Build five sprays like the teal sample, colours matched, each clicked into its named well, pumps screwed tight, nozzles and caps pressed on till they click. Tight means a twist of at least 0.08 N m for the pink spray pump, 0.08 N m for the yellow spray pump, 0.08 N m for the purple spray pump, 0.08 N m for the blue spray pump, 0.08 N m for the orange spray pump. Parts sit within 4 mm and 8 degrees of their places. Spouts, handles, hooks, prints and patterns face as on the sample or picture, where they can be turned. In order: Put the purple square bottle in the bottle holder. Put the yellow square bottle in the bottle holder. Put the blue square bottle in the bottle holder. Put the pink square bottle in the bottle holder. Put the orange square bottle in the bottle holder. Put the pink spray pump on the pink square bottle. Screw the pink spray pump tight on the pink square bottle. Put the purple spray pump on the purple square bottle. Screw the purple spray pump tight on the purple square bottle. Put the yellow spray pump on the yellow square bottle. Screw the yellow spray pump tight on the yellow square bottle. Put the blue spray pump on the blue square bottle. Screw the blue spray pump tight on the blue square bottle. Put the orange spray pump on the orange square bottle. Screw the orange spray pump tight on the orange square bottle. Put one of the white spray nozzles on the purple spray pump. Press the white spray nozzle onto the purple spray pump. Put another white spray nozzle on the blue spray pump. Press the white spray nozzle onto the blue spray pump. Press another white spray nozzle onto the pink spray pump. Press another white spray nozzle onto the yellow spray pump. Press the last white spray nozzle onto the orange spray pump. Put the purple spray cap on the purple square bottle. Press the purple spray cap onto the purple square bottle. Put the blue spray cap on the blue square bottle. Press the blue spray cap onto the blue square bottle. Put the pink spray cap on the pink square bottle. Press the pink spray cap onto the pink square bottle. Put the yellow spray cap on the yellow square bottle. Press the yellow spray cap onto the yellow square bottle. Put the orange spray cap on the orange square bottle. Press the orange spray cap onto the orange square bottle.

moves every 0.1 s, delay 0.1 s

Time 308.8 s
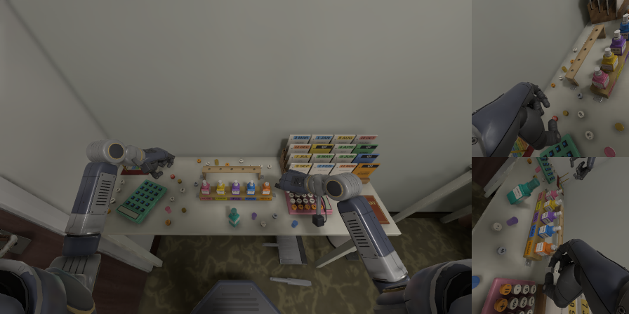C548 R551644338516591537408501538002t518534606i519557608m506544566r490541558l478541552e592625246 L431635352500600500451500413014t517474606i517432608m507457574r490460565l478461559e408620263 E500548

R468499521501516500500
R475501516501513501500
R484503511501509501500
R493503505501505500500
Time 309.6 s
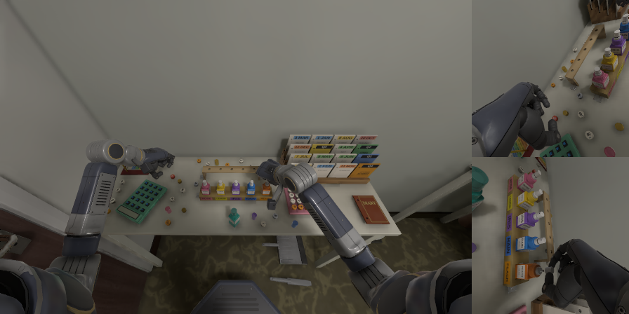C548 R534645349526591532423500564002t518534606i519557608m506544566r490541558l478541552e585626261 L431635352500600500451500413014t517474606i517432608m507457574r490460565l478461559e408620263 E500548

hold
R501500499
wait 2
R501502499501500503500
R502504499502500506500
R501503499502500505500
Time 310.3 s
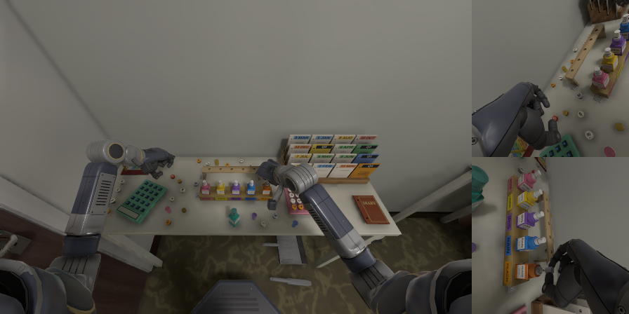C548 R534645349525591532423498564002t518534606i519557608m506544566r490541558l478541552e584627260 L431636352500600500451500413014t517474606i517432608m507457574r490460565l478461559e408620263 E500548

R501502499
hold
hold
R500500499
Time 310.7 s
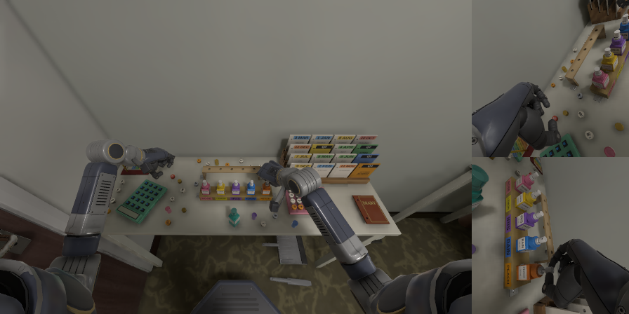C548 R534646349521592534424494564002t518534606i519557608m506544566r490541558l478541552e583628256 L431635352500600500451500413014t517474606i517432608m507457574r490460565l478461559e408620263 E500548

hold
Rt501502499
Rt500501500i500499500
Rt500499500i500501500
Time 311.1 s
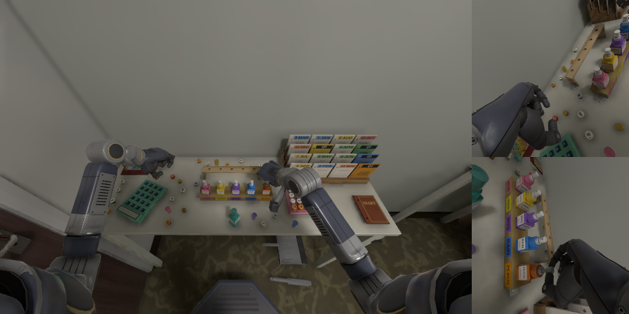C548 R534646349521592533424494564002t518534606i519557608m506544566r490541558l478541552e583628256 L431636352500600500451500413014t517474606i517432608m507457574r490460565l478461559e408620263 E500548

Rt500498500i500502500
Rt500496500i500503500
Rt500495500i500504499
Rt500492500i499509499m500499504r500499503l500498502
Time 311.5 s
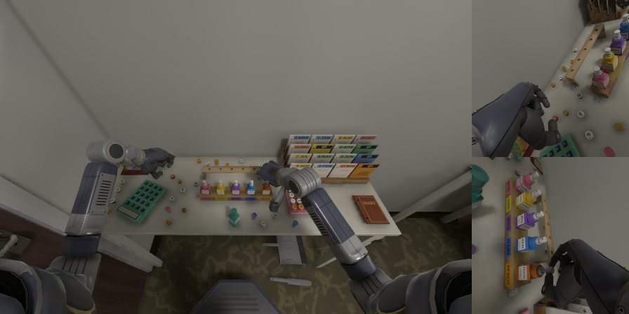C548 R534646349521592533424494564004t518533606i519559608m506544566r490541558l478541552e583628256 L431636352500600500451500413014t517474606i517432608m507457574r490460565l478461559e408620263 E500548

Rt500496500m500500506r500498503l501498503
Ri499505500m500500506r500499506l501498503
Ri499501500m500500505l500500505
R500498499l500500503
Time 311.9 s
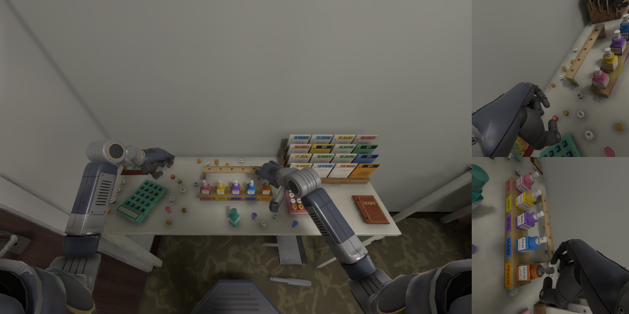C548 R534647349521592533424494564015t517526606i518567607m506544570r490540561l479539555e583628256 L431635352500600500451500413014t517474606i517432608m507457574r490460565l478461559e408620263 E500548

R500491499r500500502l500500503
R501486499
R501490499r500500501
R500496499l500500501
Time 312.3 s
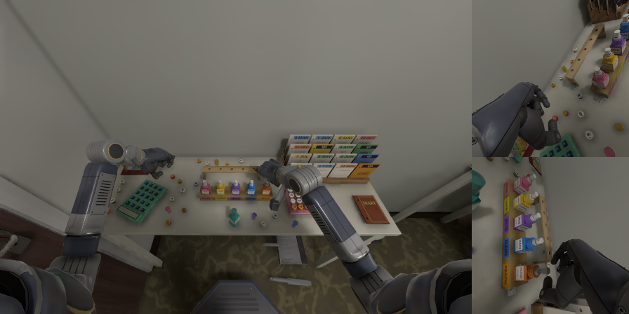C548 R534643349521592533424494564015t518526606i517568607m506544574r490540565l479539559e584627258 L431636352500600500451500413014t517474606i517432608m507457574r490460565l478461559e408620263 E500548

hold
hold
R501500499494500504500
R501500499487499508500
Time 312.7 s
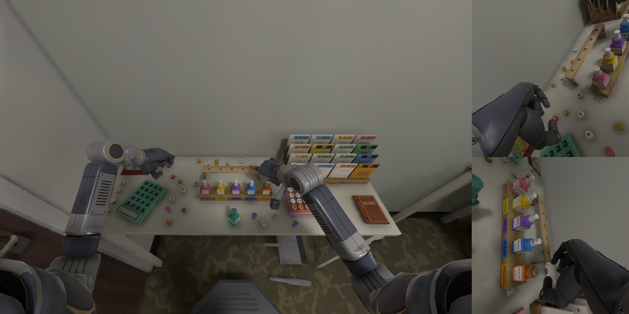C548 R534643349520593532424494564015t518526606i517568607m506544574r490540566l479539560e584627259 L431635352500600500451500413014t517474606i517432608m507457574r490460565l478461559e408620263 E500548

R501501500485499509500
R500501500485499509500
R500500500485500509500
R500499499486496508500
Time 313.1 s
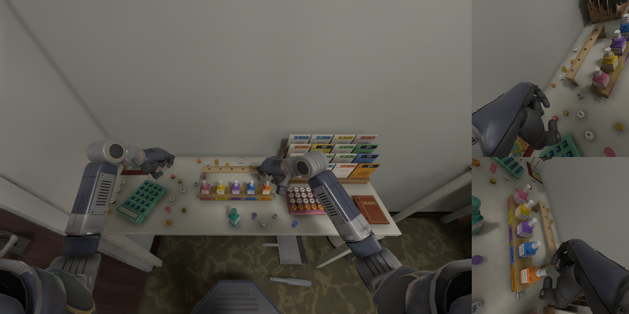C548 R533643349509599513423498564015t518526606i517568607m506544574r490540566l479539560e588623266 L431636352500600500451500413014t517474606i517432608m507457574r490460565l478461559e408620263 E500548

R499500499491479505500
R499500499497460502500
R499499499500452501500
R499499499500450500500
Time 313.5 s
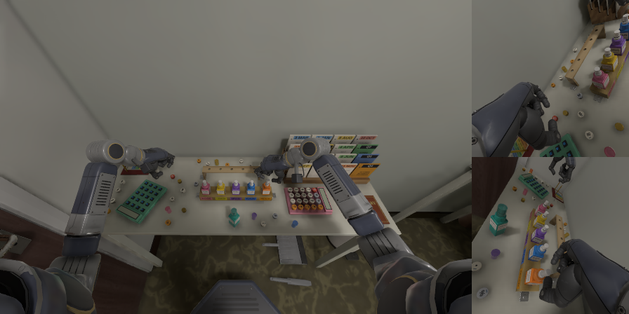C548 R533644348501600500407501537015t518526606i517568607m506544574r490540566l479539560e591616277 L431635352500600500451500413014t517474606i517432608m507457574r490460565l478461559e408620263 E500548

R499499498500450500500e493469542
R498499498500454501500
R499499498500472501500
R500499498500490500500
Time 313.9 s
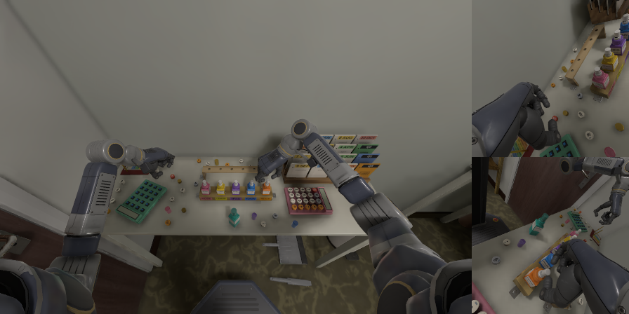C548 R532643348500600500408500461015t518526606i517568607m506544574r490540566l479539560e589603293 L431635352500600500451500413014t517474606i517432608m507457574r490460565l478461559e408620262 E500548

hold
hold
R501508499t500504500i500496500
R501514499t500505500
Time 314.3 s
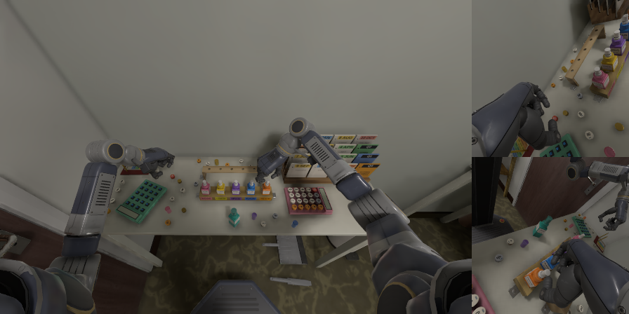C548 R532643348500600500410500457015t518526606i517568607m506544574r490540566l479539560e587602295 L431635352500600500451500413014t517474606i517432608m507457574r490460565l478461559e408620263 E500548

R500510499i500495500
R500503499i501495500
Ri501495500
Rt500502500i501495500
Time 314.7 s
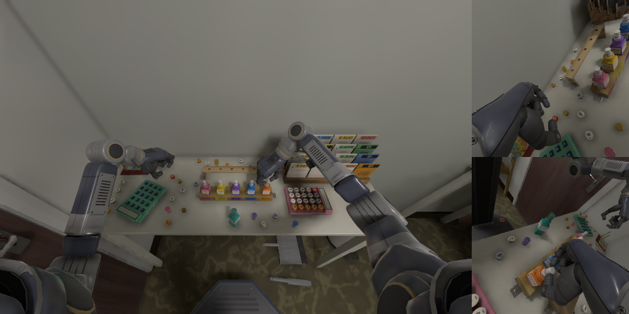C548 R532647348500600500410500457007t518531606i518562608m506544574r490540566l479539560e587603294 L431635352500600500451500413014t517474606i517432608m507457574r490460565l478461559e408620263 E500548

Rt500502500i500495500
Rt500503500i500495500
R500496499t500499500i499500500
R500494499501504500500t500501499i500498499m500500499r500500499l500500499
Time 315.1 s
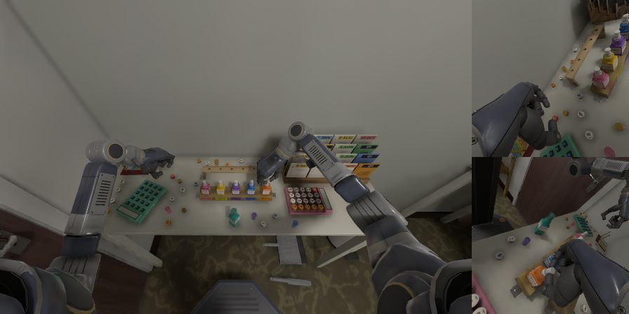C548 R532647348500600500409500457003t517532607i518558608m506544574r490540566l479539560e587603294 L431635352500600500451500413014t517474606i517432608m507457574r490460565l478461559e408620263 E500548

R501496500501522500500t501503498i501498498m500500497r500500497l501500497e510509484
R501499500500541500500i501496498e515520469
R502499499500550500500t500503499m500500497r500500497
R502499499500552500500m500500497r500500497l500500497
